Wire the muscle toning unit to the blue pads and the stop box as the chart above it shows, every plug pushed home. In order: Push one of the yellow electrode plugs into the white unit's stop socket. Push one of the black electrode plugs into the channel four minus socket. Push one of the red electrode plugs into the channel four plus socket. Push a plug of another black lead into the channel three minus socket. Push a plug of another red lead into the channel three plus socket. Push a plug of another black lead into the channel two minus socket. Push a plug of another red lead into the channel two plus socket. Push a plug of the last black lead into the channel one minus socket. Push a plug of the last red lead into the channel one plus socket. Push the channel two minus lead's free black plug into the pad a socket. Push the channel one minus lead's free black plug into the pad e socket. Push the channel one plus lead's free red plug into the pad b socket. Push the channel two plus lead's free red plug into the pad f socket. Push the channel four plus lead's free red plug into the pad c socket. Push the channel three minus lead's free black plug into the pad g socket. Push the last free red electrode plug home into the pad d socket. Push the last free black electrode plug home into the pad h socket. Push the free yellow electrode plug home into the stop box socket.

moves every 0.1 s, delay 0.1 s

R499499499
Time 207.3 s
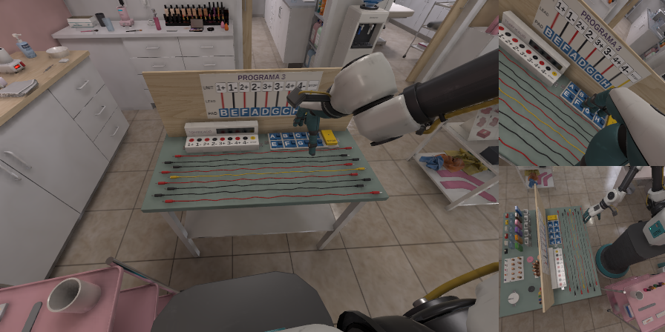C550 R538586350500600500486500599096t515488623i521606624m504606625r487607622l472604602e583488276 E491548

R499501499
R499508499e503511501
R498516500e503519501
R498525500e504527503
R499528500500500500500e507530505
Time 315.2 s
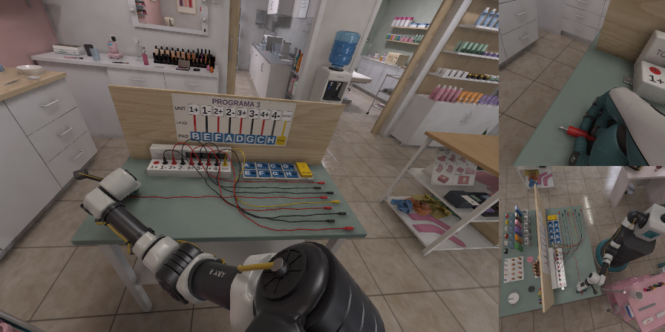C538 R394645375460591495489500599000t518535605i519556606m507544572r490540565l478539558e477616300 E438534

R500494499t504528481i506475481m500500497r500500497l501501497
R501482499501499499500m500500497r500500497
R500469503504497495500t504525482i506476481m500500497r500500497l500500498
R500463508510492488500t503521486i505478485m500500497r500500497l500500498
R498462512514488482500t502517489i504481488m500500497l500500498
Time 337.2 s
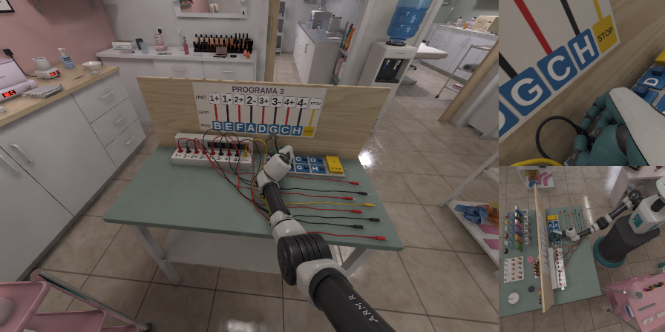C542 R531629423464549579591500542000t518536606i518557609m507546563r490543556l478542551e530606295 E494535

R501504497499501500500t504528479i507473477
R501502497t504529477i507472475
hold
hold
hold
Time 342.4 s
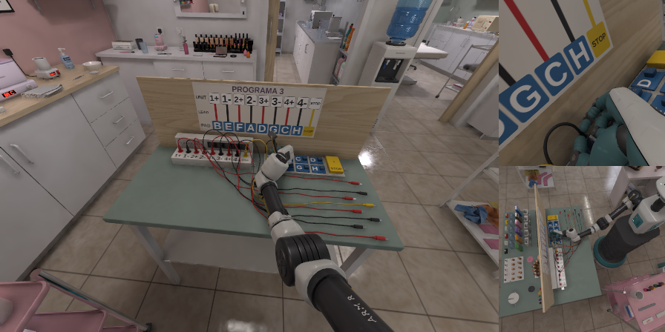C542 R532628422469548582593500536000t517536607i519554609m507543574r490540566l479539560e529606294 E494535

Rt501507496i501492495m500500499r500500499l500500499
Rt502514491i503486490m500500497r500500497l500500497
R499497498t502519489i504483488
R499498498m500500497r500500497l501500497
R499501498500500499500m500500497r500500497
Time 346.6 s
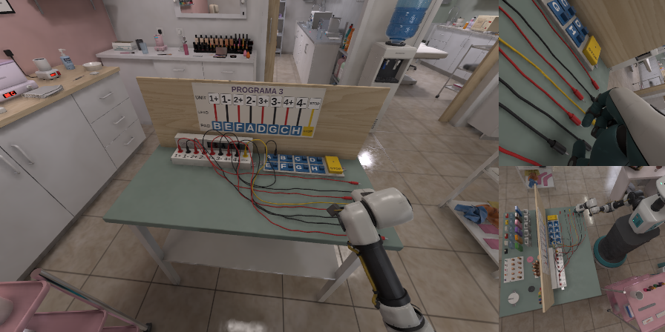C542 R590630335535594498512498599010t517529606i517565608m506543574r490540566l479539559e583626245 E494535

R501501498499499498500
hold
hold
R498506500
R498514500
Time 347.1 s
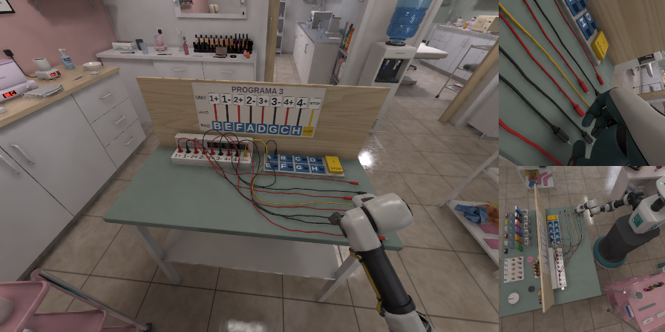C542 R591632334537593497510500599010t517529606i517565608m506543574r490540566l479539559e583626244 E494535

R498518500
R498517501500499500500
R498514500
R498511499
R499508499
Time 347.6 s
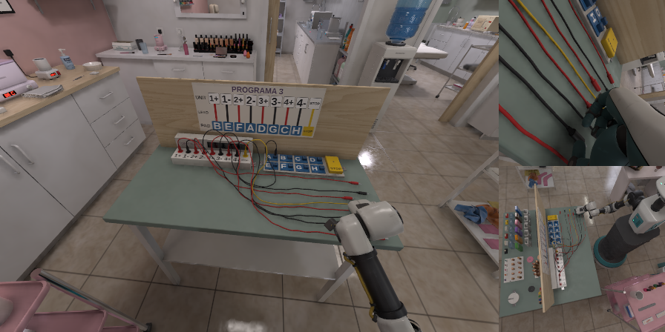C542 R590641334537593496509500600010t517529606i517565608m506543574r490540566l479539559e580629241 E494535

R499506500
R499503500
R499502499
hold
hold
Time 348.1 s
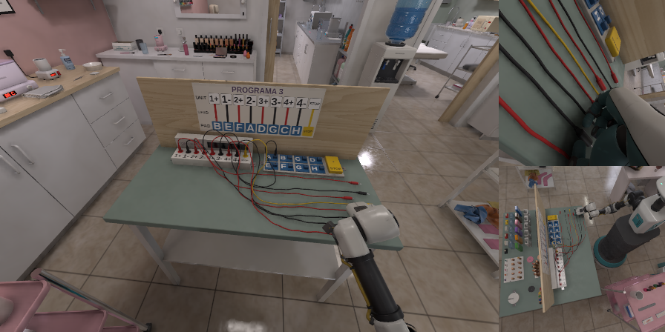C542 R591643335537593497509499600009t517529606i518564607m506543574r490540566l479539559e579629240 E494535

Rt500504500i500496501
hold
hold
Rt500502500i500495500
Rt500502500
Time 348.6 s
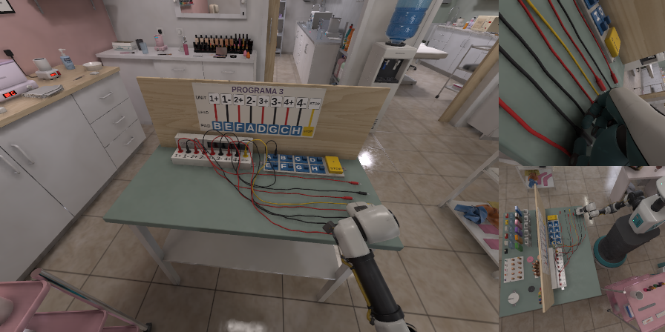C542 R591642335537593497509499600004t517533606i518561607m506543574r490540566l479539559e579629240 E494535

Ri500496501
Rt500502500i500496501
Rt501502499i501497499
Rt502515492i503486492m500500498r500500498l500500498
Rt504525483i505477483m500500497r500500497
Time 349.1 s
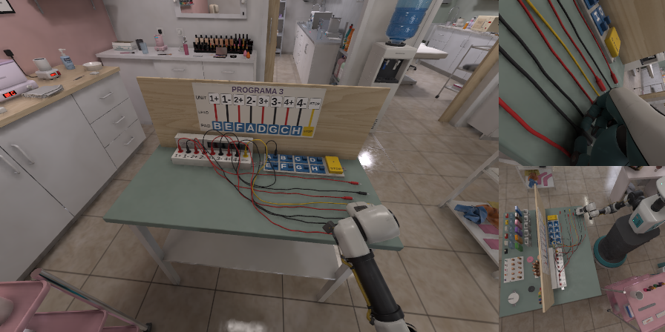C542 R590643335537593497509499600000t517535606i519558607m506543573r490540565l479539559e579629240 E494535

R499500498t504528479i506475480m500500497l501500497
R499491498t504527480i506474480m500500497r500500497
R499480500501501502500m500500497r500500497l501501498
R499470510505505508500t505524483i506475481m500500497l501501498
R498467520509508517500t505520486i505477484m500500497r500500497l500500498
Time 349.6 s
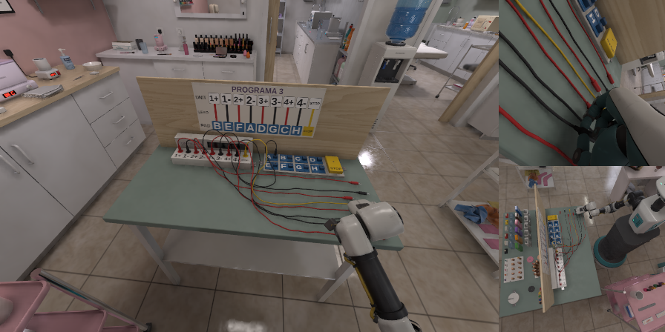C542 R590637336533594499512497599000t516539604i519558607m506543568r490540561l479540555e583627243 E494535

R498468527512511522500t504516489i504480487m500500497l500500498
R497470528513511524500t504513493i503484491m500500497r500501497l500500498
R493473530514512525500t503511494i503487492m500500497r500501497l500501498
R487475532514512525500t503513492i503485491l500501498
R476481537513511524500t503512493i503487492m500501498r500501499
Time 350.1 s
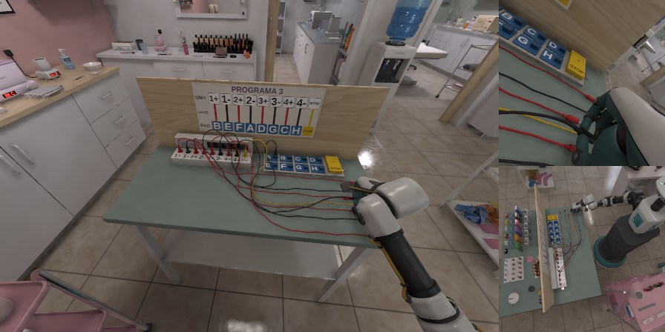C542 R586623352494598518535485592000t516537605i518558608m506543564r490541557l478541552e594617251 E494535

R464487540513510523500t503514492i503485491l500501499
R456491542512510521500m500502499r500502499
R452493542511510520500
R451495541511509519500t502512493i502487492
R451496541511509519500t503515491i503484490
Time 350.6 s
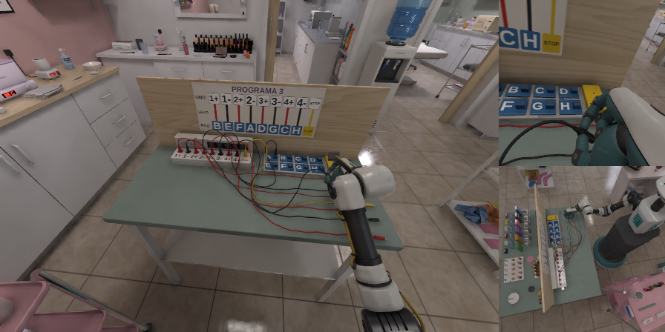C542 R565619374464584540556485581000t516537605i520557608m506545562r490543556l478542551e565626267 E494535

R452495540511509519500t504518489i503482488
R451495541511510519500t504520486i504479485
R451496541510510519500t505523484i506477483
R452498541510509519500t505525481i506475480
R458508538510509518500t506526480i507475479
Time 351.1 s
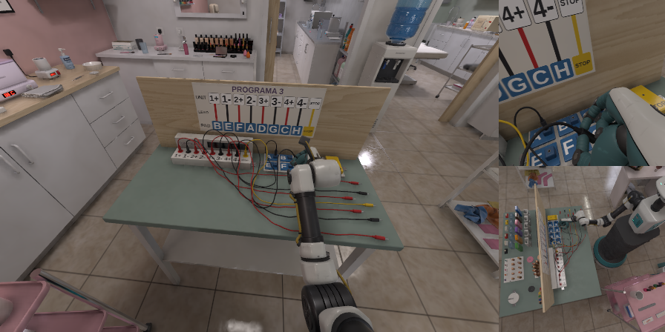C542 R540616397448560561572493569000t516538605i518557608m506545562r490543556l478542551e539623277 E494535

R464520534510508516500
R474524525508506513500i506474479
R485520515505504508500
R494512507503502504500
R498505502501501502500t505522484i505476482
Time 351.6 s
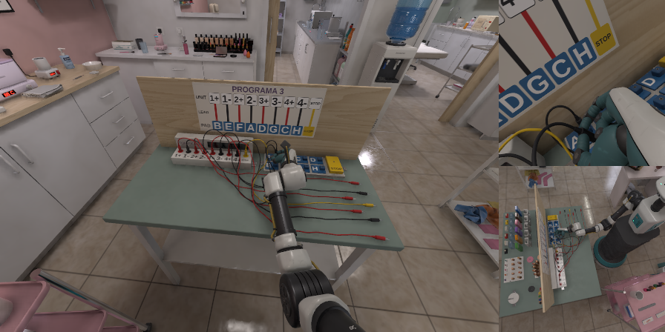C542 R528625409444542571579500562000t516539604i519557608m506545562r490543556l478542551e531620280 E494535

Rt504519487i504479485m500500499r499501498l500501499
Rt504515491i503483489m500501498
R500498498t503511494i502487492
Rt504511494m500500501
Rr500500501
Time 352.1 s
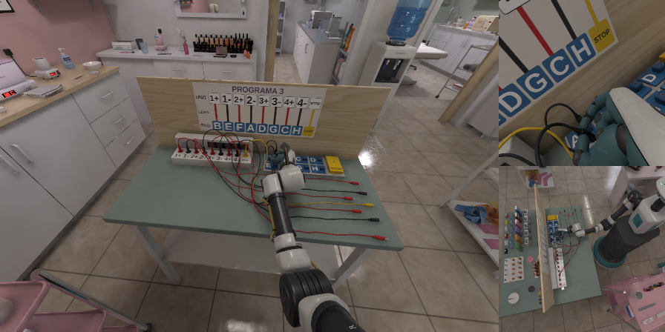C542 R528626409444542572579501561000t516538605i521557608m506546561r490544554l478543550e531620280 E494535

hold
hold
R497500499500500499500
R495502498499500498500
R495502498499500497500
R496502498499500498500l501499501
